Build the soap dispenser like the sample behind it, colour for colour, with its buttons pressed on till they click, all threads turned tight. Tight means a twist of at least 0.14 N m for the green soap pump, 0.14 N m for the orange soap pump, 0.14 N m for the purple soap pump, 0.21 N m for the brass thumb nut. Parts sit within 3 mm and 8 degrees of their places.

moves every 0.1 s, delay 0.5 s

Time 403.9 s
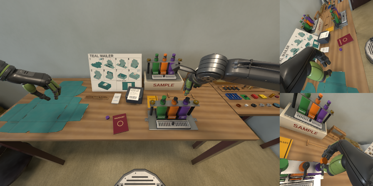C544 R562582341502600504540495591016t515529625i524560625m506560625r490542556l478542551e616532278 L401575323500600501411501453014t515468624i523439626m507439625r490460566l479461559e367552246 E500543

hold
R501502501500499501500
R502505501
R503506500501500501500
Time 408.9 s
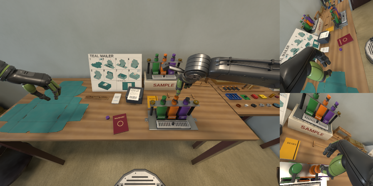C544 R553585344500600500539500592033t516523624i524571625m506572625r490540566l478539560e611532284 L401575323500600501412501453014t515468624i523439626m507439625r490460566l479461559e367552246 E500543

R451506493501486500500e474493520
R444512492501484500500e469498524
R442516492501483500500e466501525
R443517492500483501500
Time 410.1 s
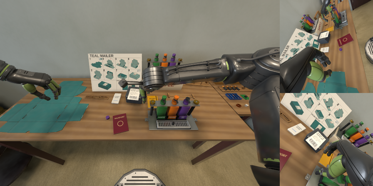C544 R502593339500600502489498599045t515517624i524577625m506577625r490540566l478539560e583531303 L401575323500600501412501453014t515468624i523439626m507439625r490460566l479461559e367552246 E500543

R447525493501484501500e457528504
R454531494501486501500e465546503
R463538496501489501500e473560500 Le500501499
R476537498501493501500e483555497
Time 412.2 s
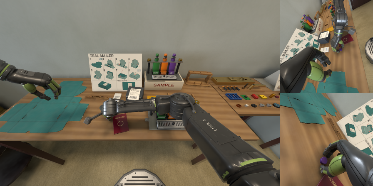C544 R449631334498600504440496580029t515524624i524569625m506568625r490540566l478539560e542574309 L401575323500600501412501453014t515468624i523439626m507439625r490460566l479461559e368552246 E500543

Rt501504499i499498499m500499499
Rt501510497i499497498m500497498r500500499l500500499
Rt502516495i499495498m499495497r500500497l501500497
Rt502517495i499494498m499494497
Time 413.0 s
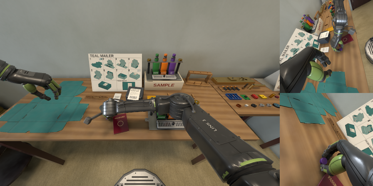C544 R449631334498600504440496580018t515527625i524561625m507561625r490540566l478539559e542574309 L401575323500600501412501453014t515468624i523439626m507439625r490460566l479461559e368552246 E500543

R520446500500505500500
R531446500500507500500i499492498r500501497l500501498
R542452501500510500500
R551459501500513500500e537475503
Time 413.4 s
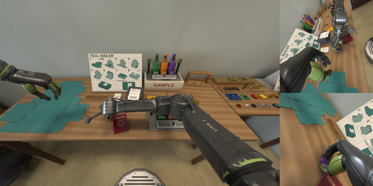C544 R449628333498600504440496580016t515530624i524561625m506561625r490540562l479540556e542575308 L401575323500600501412501453014t515468624i523439626m507439625r490460566l479461559e368552246 E500543

R556466502500514500500r500501499l500501498
R560472502499515500500
R562477502499516499500
R563482502499516499500t501514496r499501499
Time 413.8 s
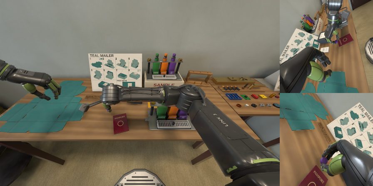C544 R458607334498600504446496584016t515530624i524561625m506561625r490540559l479540553e550564311 L401575323500600501412501453014t515468624i523439626m507439625r490460566l479461559e368552246 E500543

R565486502500516499500e545493487
R566490502500516500500e548493482
R566491502499516500500
R566493502499517499500
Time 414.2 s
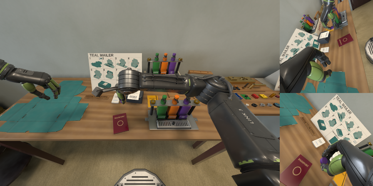C544 R481591335498600504465495593016t515530624i524561626m506561625r490541557l478542551e567555311 L401574323500600501412501453014t515468624i523439626m507439625r490460566l479461559e368552246 E500543

R565491502500517499500
R565493502500516500500
R565495503500516500500e538497467
R565496502499517499500
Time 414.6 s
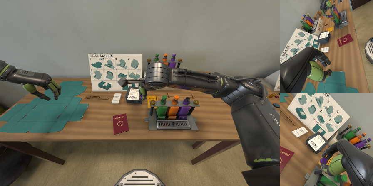C544 R508585336499600505488495599016t514530624i524561626m506561625r490542556l478542551e588552305 L401575323500600501412501453014t515468624i523439626m507439625r490460566l479461559e367552246 E500543

R560499502500515500500
R551504501500513500500
R536507501500509499500
R518511500500504499500
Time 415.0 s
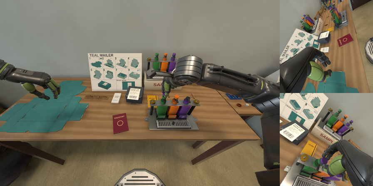C544 R533581337500600504510496599016t514530624i524561626m506561625r490542556l478542551e607552293 L401574323500600501411501453014t515468624i523439626m507439625r490460566l479461559e367552246 E500543

R506510499
R501505499500501500500
hold
hold
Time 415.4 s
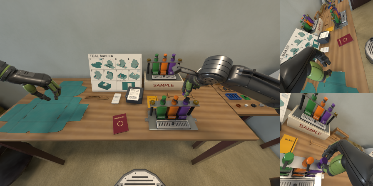C544 R562583338501600504535496594016t514530624i524561626m506561625r490542556l478542551e620554279 L400575323500600501412501453014t515468624i523439626m507439625r490460566l479461559e367552246 E500543

hold
hold
hold
R500498499
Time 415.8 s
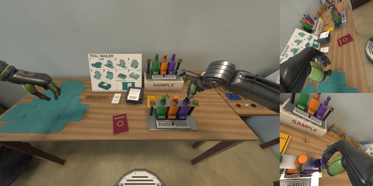C544 R567586338502600504539496592016t514530624i524561626m506561625r490542556l478542551e622555275 L401575323500600501412501453014t515468624i523439626m507439625r490460566l479461559e367552246 E500543

hold
Rt500513497i498492497r500501500
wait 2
R501501499500500499500
R501502500500500498500t503515496m500494498
R500503500501500498500
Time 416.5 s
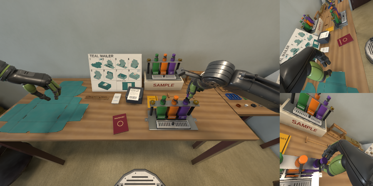C544 R567586338502600504539496592016t514530624i524561626m506561625r490542556l478542551e622555276 L401575323500600501412501453014t515468624i523439626m507439625r490460566l479461559e367552246 E500543

R500504500
R501504499
R501503499
R501503499
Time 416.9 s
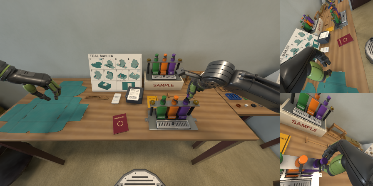C544 R567586338502600504539496592016t513529624i523560625m506560625r490543556l478542551e622555276 L401575323500600501412501453014t515468624i523439626m507439625r490460566l479461559e367552246 E500543

R501503499
hold
hold
Rt502511497i499495498m500496498
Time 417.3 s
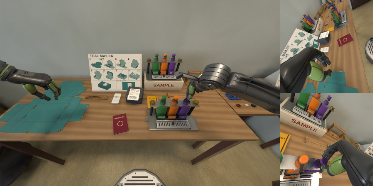C544 R567588338504600504539494592016t513529624i523560625m506560625r490543556l478542551e621556276 L401575323500600501412501453014t515468624i523439626m507439625r490460566l479461559e367552246 E500543

Rt501504499i500498499m500498499
Rt500499500i500501500m500501500
Rt500497500i500503500m500503500
Rt500495500i500505500m500505500
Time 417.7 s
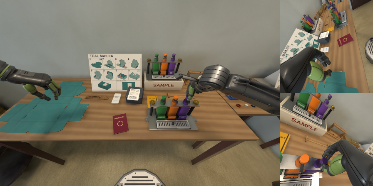C544 R567590338504600504539494592016t513529624i523560625m506560625r490543556l478542551e622557276 L401575323500600501412501453014t515468624i523439626m507439625r490460566l479461559e367552246 E500543

Rt501492500i500510500m500510500r500499502l500498504
Rt501496500i500507500m500508500r500498506l500499503
Rt501499500r500499504l501498506
Rt501501500l501499504
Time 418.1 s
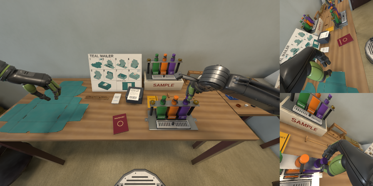C544 R567590338504600504539495592018t513528624i523561625m506561625r490543556l478542551e622557276 L401575323500600501412501453014t515468624i523439626m507439625r490460566l479461559e367552246 E500543

Rr500500502l500500503
R500498499l500500502
R500493499r500500502
R501488500r500500502
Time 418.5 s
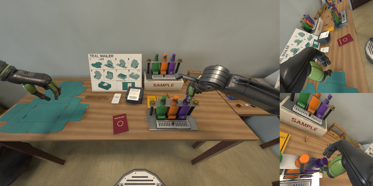C544 R567590338504600504539495592034t514521624i523570625m506570625r490542559l478540553e622557276 L401575323500600501412501453014t515468624i523439626m507439625r490460566l479461559e367552246 E500543

R505490507498499501500r500500502l501500501
R508496513497499503500
R507501513498500503500r500499501
R506505509498500502500r500499501
